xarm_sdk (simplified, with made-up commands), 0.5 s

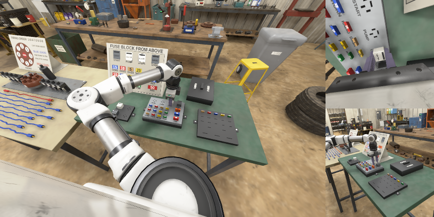R 698 73 58, 1 0 -100, 100 -2 1, 27. Base. Camera 245 18 541, 62 15 -77, 23 -97 0
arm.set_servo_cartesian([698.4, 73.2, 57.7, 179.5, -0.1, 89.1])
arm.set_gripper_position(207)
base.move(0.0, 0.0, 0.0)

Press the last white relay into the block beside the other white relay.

arm.set_servo_cartesian([698.4, 73.3, 63.3, 179.5, 0.0, 89.1])
arm.set_gripper_position(331)
